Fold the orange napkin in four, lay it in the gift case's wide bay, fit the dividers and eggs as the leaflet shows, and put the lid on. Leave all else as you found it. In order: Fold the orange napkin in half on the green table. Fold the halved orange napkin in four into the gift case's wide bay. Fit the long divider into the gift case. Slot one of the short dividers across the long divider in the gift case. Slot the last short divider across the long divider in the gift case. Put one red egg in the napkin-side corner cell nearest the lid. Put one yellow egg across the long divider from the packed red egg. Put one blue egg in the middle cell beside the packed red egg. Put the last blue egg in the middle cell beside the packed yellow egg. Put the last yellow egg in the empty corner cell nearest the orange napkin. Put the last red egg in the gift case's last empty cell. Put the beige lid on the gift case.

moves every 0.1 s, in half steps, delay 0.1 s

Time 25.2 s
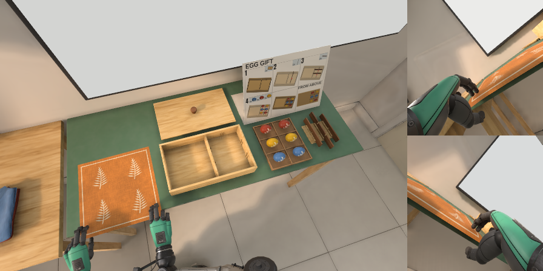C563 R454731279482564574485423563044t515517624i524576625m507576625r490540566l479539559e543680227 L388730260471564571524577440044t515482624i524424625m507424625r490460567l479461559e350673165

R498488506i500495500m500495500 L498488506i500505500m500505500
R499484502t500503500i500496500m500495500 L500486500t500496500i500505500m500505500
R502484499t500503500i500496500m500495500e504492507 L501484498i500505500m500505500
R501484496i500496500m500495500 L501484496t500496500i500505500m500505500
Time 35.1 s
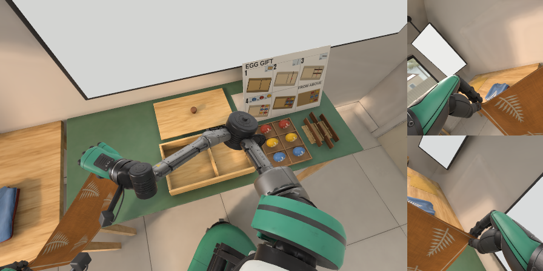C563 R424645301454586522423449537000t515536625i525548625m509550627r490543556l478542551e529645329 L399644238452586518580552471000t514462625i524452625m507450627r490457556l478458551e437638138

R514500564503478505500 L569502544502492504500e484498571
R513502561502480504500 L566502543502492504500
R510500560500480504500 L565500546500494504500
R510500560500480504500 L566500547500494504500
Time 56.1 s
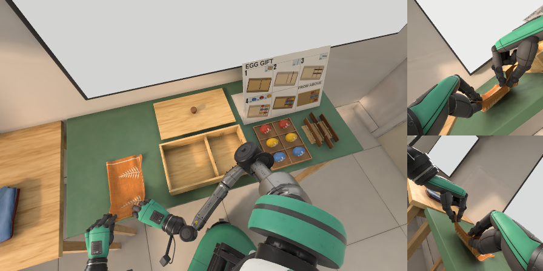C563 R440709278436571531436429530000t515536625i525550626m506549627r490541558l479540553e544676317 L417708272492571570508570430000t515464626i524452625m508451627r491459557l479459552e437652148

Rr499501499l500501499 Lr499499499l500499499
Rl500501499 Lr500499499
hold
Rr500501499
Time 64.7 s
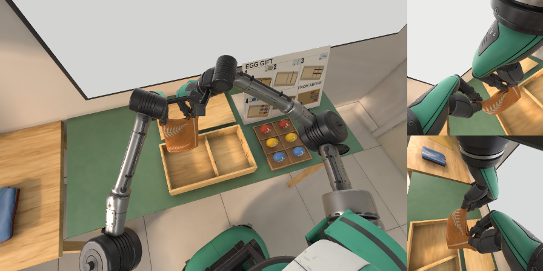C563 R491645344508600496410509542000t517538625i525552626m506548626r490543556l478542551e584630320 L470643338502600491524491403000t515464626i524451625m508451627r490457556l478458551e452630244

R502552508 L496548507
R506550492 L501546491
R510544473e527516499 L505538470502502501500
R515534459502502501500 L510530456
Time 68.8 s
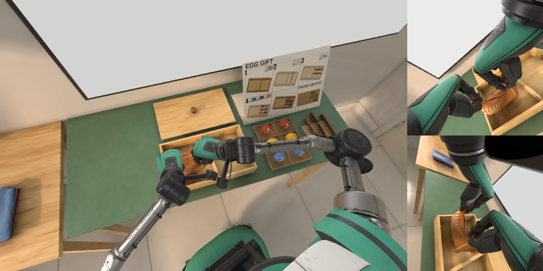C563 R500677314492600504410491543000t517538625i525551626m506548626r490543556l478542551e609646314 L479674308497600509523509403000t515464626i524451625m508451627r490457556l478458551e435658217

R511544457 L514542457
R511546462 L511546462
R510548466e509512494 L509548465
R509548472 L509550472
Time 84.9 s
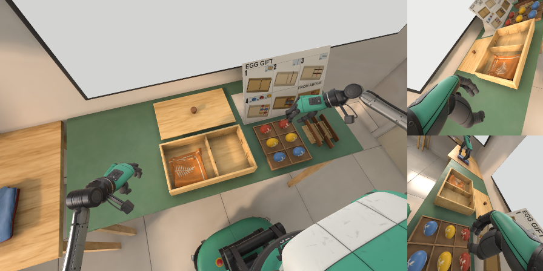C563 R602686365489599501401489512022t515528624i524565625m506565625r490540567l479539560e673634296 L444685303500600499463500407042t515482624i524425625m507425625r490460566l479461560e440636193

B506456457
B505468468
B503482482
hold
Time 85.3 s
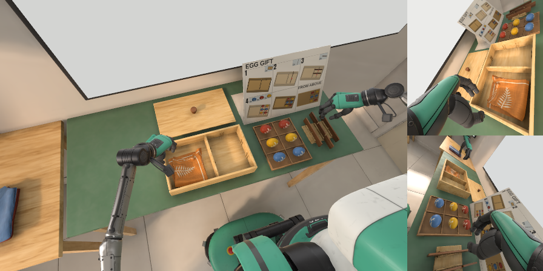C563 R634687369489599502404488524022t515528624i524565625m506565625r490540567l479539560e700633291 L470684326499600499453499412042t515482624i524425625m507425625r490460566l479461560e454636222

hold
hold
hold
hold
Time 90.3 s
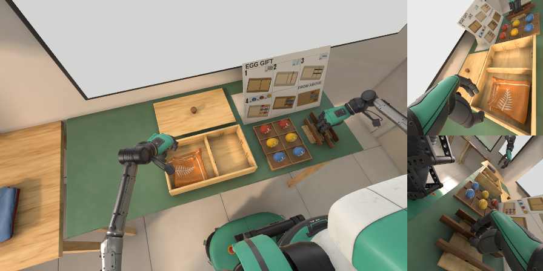C563 R644721372491600497404490474000t515540624i523554625m505554625r490540564l479539557e686652305 L469685325500600500453500412042t515482624i524425625m507425625r490460566l479461560e455636222

R500476500t505536479
R501462498r500500497
R501450498r500500497l500500498
R496428499
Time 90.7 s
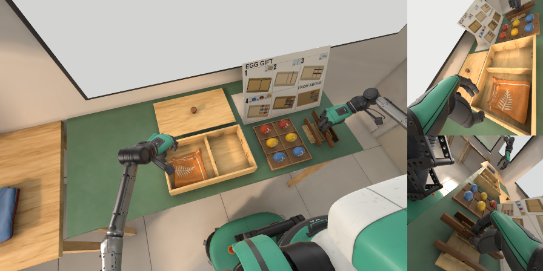C563 R644715371491600498404490474000t516541624i522554625m507554625r490540561l480539555e688649304 L469685325500600500453500412042t515482624i524425625m507425625r490460566l479461560e455636222

R488414497
R460424489r500501498l500501498
R428448482
R407476476498498501500
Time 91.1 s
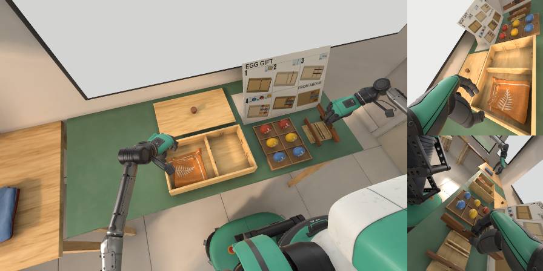C563 R640701371491600498404490474000t516541624i522554625m507554625r491540559l479540553e690645303 L469684325500600500453500412042t515482624i524425625m507425625r490460566l479461560e455636222

R399492476r499501499l500501499e488504513
R397500476
R397502474
R396504471r500502499l500501500
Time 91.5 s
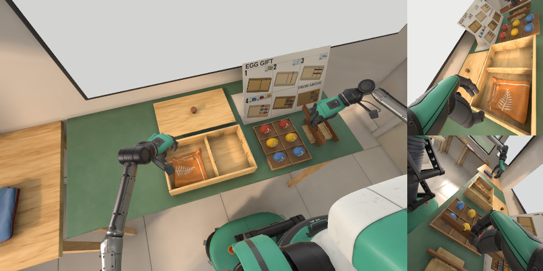C563 R620698365491600497404490473000t516541624i522554625m507554625r490541557l479541551e688646306 L469685325500600500453500412042t515482624i524425625m507425625r490460566l479461560e455636222

R397502474
R399500476502498501500
R397500476e460514533
R397500474e456512533
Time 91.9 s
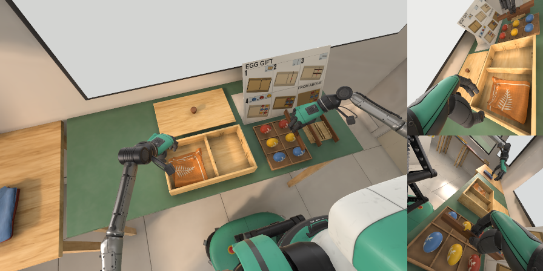C563 R597699359491600497404490473000t516541624i522554625m507554625r490543556l478542551e681651311 L469685325500600500453500412042t515482624i524425625m507425625r490460566l479461560e455636222

R397500474e452516532
R397500474e445518533
R397502474e441516532
R399502476e436514530
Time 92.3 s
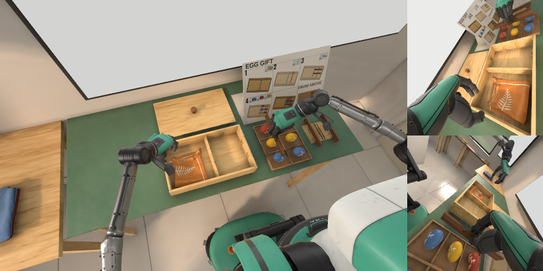C563 R575699354491600497404490472000t516541624i522554625m507554625r490543556l478542551e670654318 L469685325500600500453500412042t515482624i524425625m507425625r490460566l479461560e455636222

R399500476e430512528
R397500474499498502500e426510527
R397500474t503536479
R399502474
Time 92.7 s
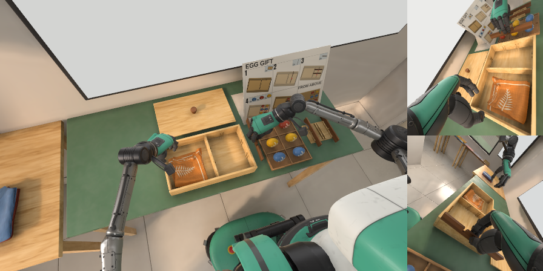C563 R553699348491600497405490472000t516541624i522554625m507554625r490543556l478542551e655656324 L469685325500600500453500412042t515482624i524425625m507425625r490460566l479461560e455636222

R403502475
R424510481
R449516488
R475514493
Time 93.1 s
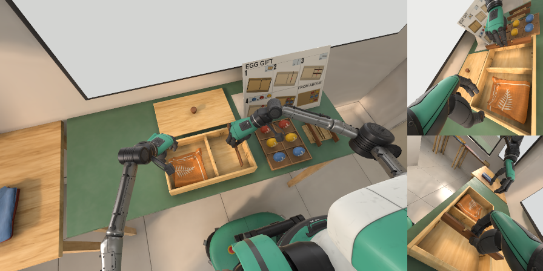C563 R533701343491599496405490471000t516541624i522554625m507554625r490543556l478542551e639658327 L469685325500600500453500412042t515482624i524425625m507425625r490460566l479461560e455636221

hold
hold
hold
hold
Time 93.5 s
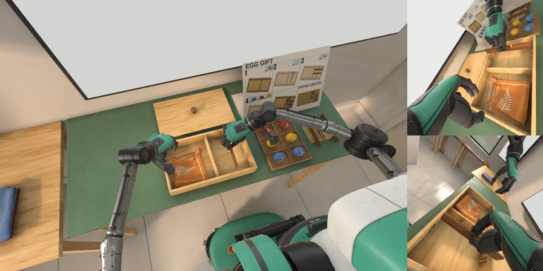C563 R530703342490599497405490471000t516541624i522554625m507554625r490543556l478542551e636659326 L469685325500600500453500412042t515482624i524425625m507425625r490460566l479461560e455636222

hold
hold
R501500502
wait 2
R500498500
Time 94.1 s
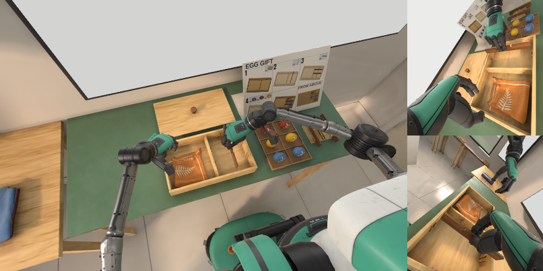C563 R530703342490599497405490471000t516541624i522554625m507554625r490543556l478542551e636659326 L469685325500600500453500412042t515482624i524425625m507425625r490460566l479461560e455636221

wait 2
R502504494507494498500
R503510490511490497500
R500516492
R501518496t502536480i497480490m498480488
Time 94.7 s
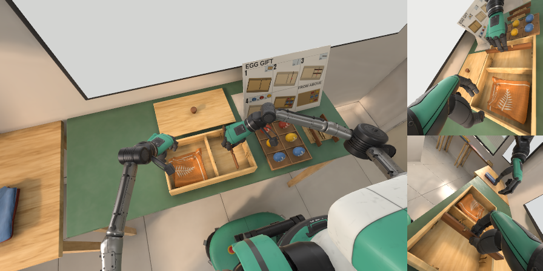C563 R530705341491600501406492467000t516541624i522554625m507554625r490543556l478542551e636659326 L469685325500600500453500412042t515482624i524425625m507425625r490460566l479461560e454636222

R502514494
R502508494
hold
R501504498
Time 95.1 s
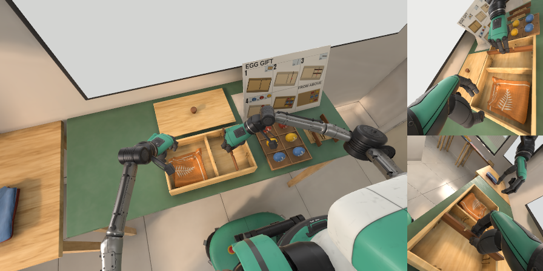C563 R531707340491600501406492467000t515541624i522554625m505553625r490543556l478542551e636660326 L469685325500600500453500412042t515482624i524425625m507425625r490460566l479461560e454636222

R500508500496498499500
R499514502494498498500
R499518504494500498500
R499520502e494500498
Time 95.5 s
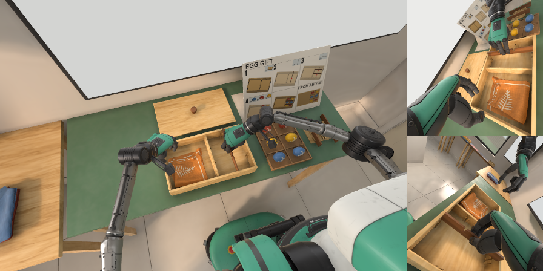C563 R531709340492600498406492466000t515540624i522554625m505553625r490543556l478542551e635661326 L469685325500600500453500412042t515482624i524425625m507425625r490460566l479461560e455636221

R500512500e498498501
R500502500500500500500
hold
hold
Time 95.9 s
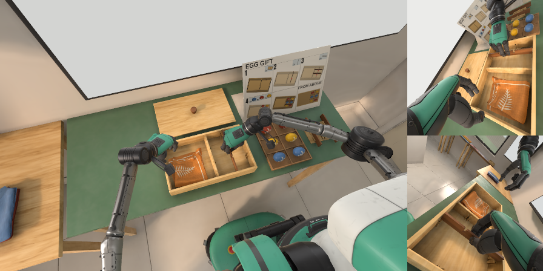C563 R531711341493600497406492467000t515540624i522554625m505553625r490543556l478542551e634661326 L469685325500600500453500412042t515482624i524425625m507425625r490460566l479461560e455636222

hold
R501504498
R501508496498498499500
R503510497
R502510499
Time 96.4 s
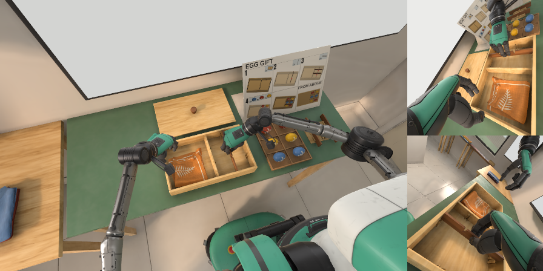C563 R531712340493600497406492466000t515540624i522554625m505553625r490543556l478542551e634662325 L469685325500600500453500412042t515482624i524425625m507425625r490460566l479461560e455636221

R501512496
R501512496
R501512496
R501512496
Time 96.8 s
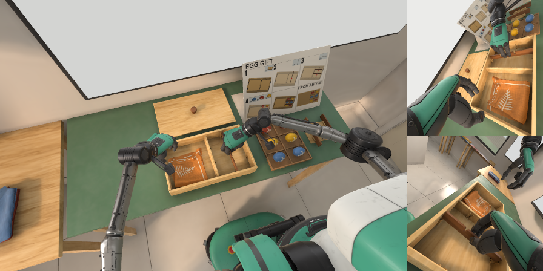C563 R531715340493600496406492466000t515540624i522554625m505553625r490543556l478542551e634663325 L469685325500600500453500412042t515482624i524425625m507425625r490460566l479461560e454636222

R501512498
R501512498
R501512498
R501512498t502535480
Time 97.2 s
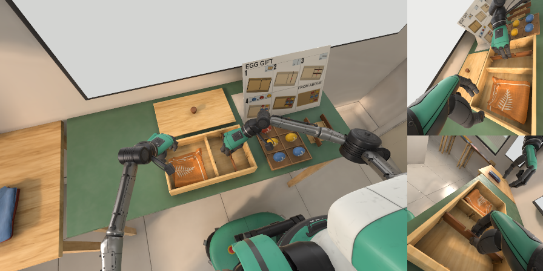C563 R531717340493600496406492466000t514540624i522554625m505553625r490543556l478542551e634664324 L469685325500600500453500412042t515482624i524425625m507425625r490460566l479461560e455636222

R501512496
R501512496
R501512498
R501512498
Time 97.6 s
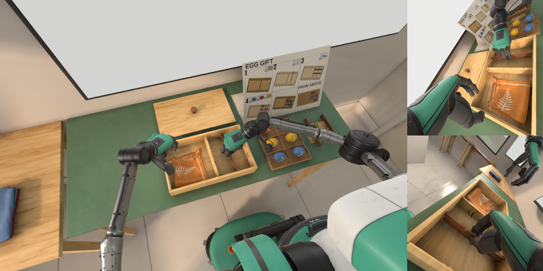C563 R531720340493600496406492466000t514540624i522554625m505553625r490543556l478542551e633665324 L469685325500600500453500412042t515482624i524425625m507425625r490460566l479461560e455636222

R501508498
hold
hold
R500500500
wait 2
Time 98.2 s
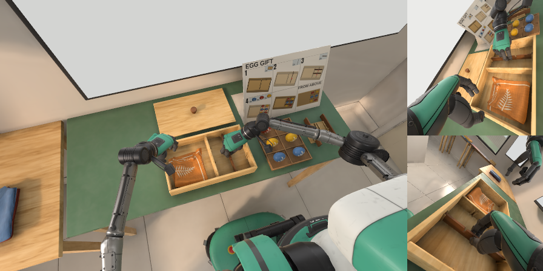C563 R531721340493600497406492466000t514540624i522554625m505553625r490543556l478542551e633665323 L469685325500600500453500412042t515482624i524425625m507425625r490460566l479461560e455636222

R500500500
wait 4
Rt501527487i498484493m500485491
Rt500510497i500495498m500495497
Rt500499500i500501500m501500500
Rt500499500i500501500m501501500
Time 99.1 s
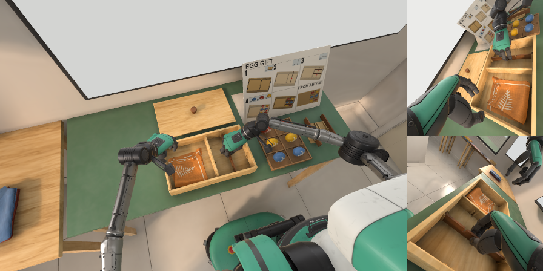C563 R531721340493600497406492466001t514539624i522555625m505554625r490543556l478542551e633665323 L469685325500600500453500412042t515482624i524425625m507425625r490460566l479461560e455636221

Rt500499500i499502500m500502500
Rt500499500i500502500m500502500
Rt500495500i500506500m500506500r500499501l500499501
Rt500490500i501509500m501509500r500497503l500500503
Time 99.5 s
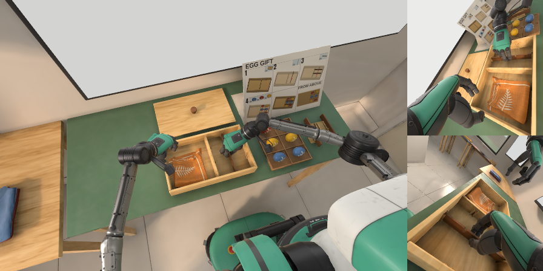C563 R531721340493600496406492466005t514537624i522557625m505556625r490543556l478542551e633665323 L469685325500600500453500412042t515482624i524425625m507425625r490460566l479461560e455636221

Ri501507500r500498506l500498505
Rt501495500r500500505l500499503
Ri501501500r500500504l501498505
hold
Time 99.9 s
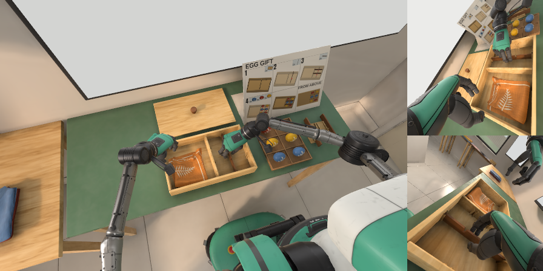C563 R531721340493600496406492466021t515528624i523565625m506565625r490541562l478540555e633665323 L469685325500600500453500412042t515482624i524425625m507425625r490460566l479461560e455636221

R500494500i501500500r500500502l501499503
R502470499r500500502l500500502
R504440499r500500502
R508416502r500500502
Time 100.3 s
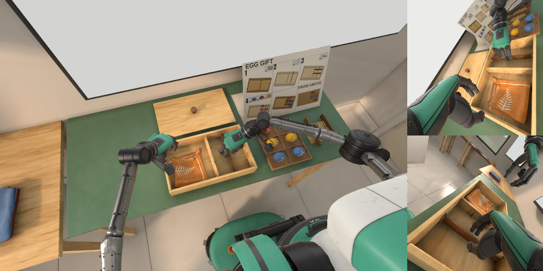C563 R531714340493600497406492466022t515528624i524565625m506565625r490540565l478539559e634663325 L469685325500600500453500412042t515482624i524425625m507425625r490460566l479461560e454636222

R519410505
R552440516500502500500
R586476528e573486497
R603498533498502501500e582490489
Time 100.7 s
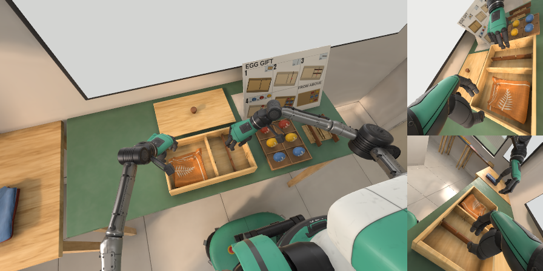C563 R541702344493600497406492467022t515528624i524565625m506565625r490540566l478539560e644658326 L469685325500600500453500412042t515482624i524425625m507425625r490460566l479461560e454636222

R604502535
R603504534500502500500
R603504533
R603502533498502499500
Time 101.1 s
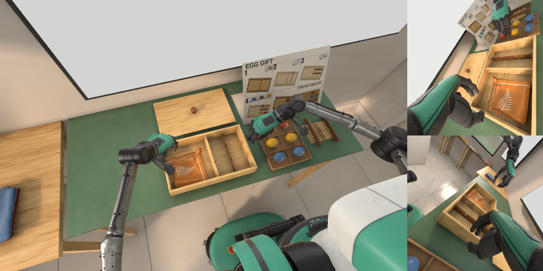C563 R561702350492600497406491468022t515528624i524565625m506565625r490540566l478539560e657657323 L469685325500600500453500412042t515482624i524425625m507425625r490460566l479461560e455636222

R603502535498502499500
R603502535500502500500e557482474
R604502535500502500500e553480473
R603504535e545482473
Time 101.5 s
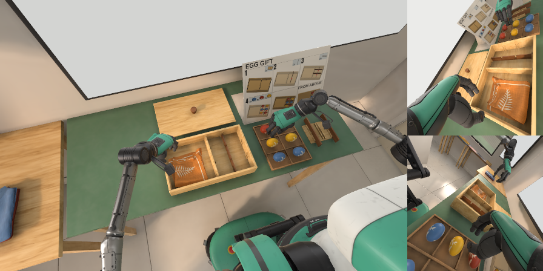C563 R583702358491600497405491470022t515528624i524565625m506565625r490540566l478539560e671655317 L469685325500600500453500412042t515482624i524425625m507425625r490460566l479461560e455636221

R603502533498502499500
R603502533
R603502533500502500500
R603502535500504500500
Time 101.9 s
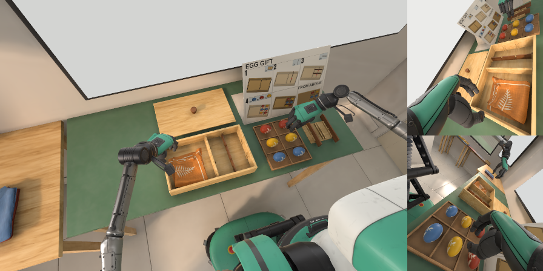C563 R605703365491600497405490471022t515528624i524565625m506565625r490540566l478539560e680652312 L469685325500600500453500412042t515482624i524425625m507425625r490460566l479461560e455636222

R603504535
R599514532
R590524529500502500500
R557540520e498502501
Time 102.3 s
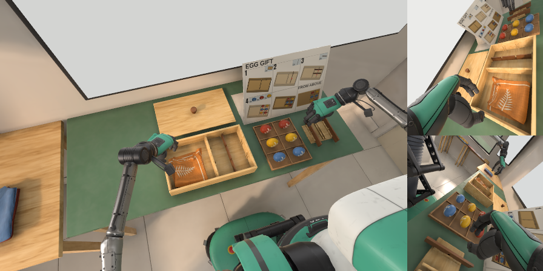C563 R626705373490599497404489473022t515528624i524565625m506565625r490540566l478539560e684650308 L469685325500600500453500412042t515482624i524425625m507425625r490460566l479461560e455636222

R526548509
R507532504
R500510500
R498498499501500498500
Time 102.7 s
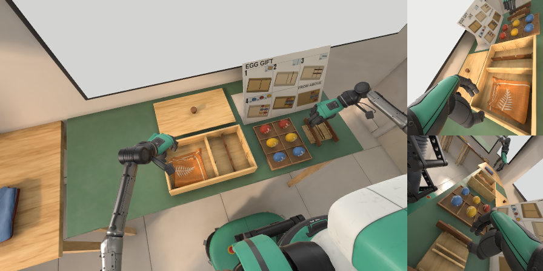C563 R632713375490599497404489474022t515528624i524565625m506565625r490540566l478539560e683652309 L469685325500600500453500412042t515482624i524425625m507425625r490460566l479461560e455636222

R501498498
hold
R500500500
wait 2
R498498499
